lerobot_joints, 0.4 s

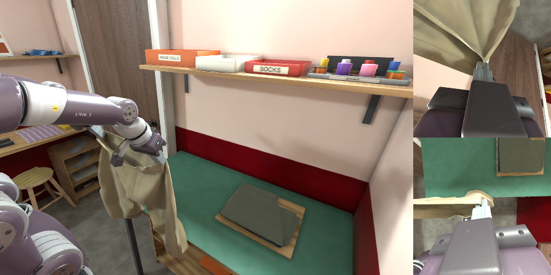R joints -3 -14 4 120 -1 41 -5, 403 -172 378, 50 2 -87, 13 -99 6, 2. L joints -2 -15 5 120 1 40 -165, 405 176 379, 51 -2 -86, -20 97 -14, 2. Torso joints 691. Base. Camera 39 -588 717, 75 50 -43, 55 -83 1
{"right_j1.pos": -3.1, "right_j2.pos": -14.5, "right_j3.pos": 4.0, "right_j4.pos": 120.1, "right_j5.pos": -0.9, "right_j6.pos": 40.7, "right_j7.pos": -4.7, "right_grip.pos": 2, "left_j1.pos": -1.8, "left_j2.pos": -15.1, "left_j3.pos": 5.0, "left_j4.pos": 119.7, "left_j5.pos": 0.8, "left_j6.pos": 39.8, "left_j7.pos": -165.0, "left_grip.pos": 2, "t1.pos": 691.1, "forward.pos": 0.0, "left.pos": 0.0, "turn_left.pos": 0.0}

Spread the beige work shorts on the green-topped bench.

{"right_j1.pos": -3.2, "right_j2.pos": -14.7, "right_j3.pos": 4.2, "right_j4.pos": 119.3, "right_j5.pos": -1.0, "right_j6.pos": 41.4, "right_j7.pos": -4.6, "right_grip.pos": 0, "left_j1.pos": -2.0, "left_j2.pos": -14.9, "left_j3.pos": 4.3, "left_j4.pos": 119.4, "left_j5.pos": 0.4, "left_j6.pos": 40.6, "left_j7.pos": -164.5, "left_grip.pos": 3, "t1.pos": 680.9, "forward.pos": 0.1, "left.pos": 0.0, "turn_left.pos": 0.0}
